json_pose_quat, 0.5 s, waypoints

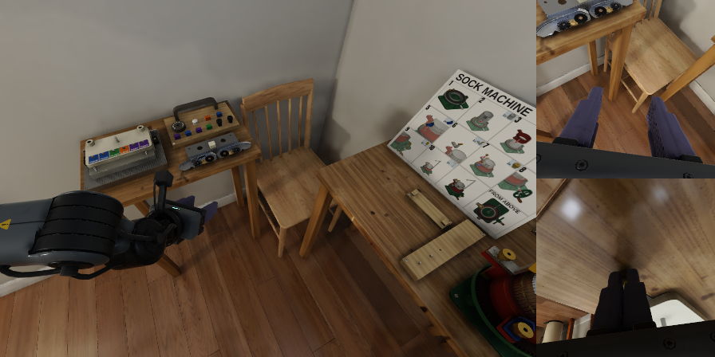R 218 -784 28, -42 -1 -91, 4 -100 0, 6. L 494 197 148, 73 -13 -67, -17 -98 0, 50. Base. Camera 234 8 624, 60 6 -80, 11 -99 0
{"right": {"position": [0.218, -0.784, 0.028], "rotation": [0.003, 0.976, 0.019, -0.216], "gripper": 0.006}, "left": {"position": [0.494, 0.197, 0.148], "rotation": [0.035, 0.910, -0.080, 0.405], "gripper": 0.050}, "base": [0.000, 0.000, 0.000]}

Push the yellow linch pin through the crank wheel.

{"right": {"position": [0.219, -0.784, 0.045], "rotation": [0.007, 0.983, 0.014, -0.181], "gripper": 0.000}, "left": {"rotation": [0.035, 0.911, -0.080, 0.404]}}
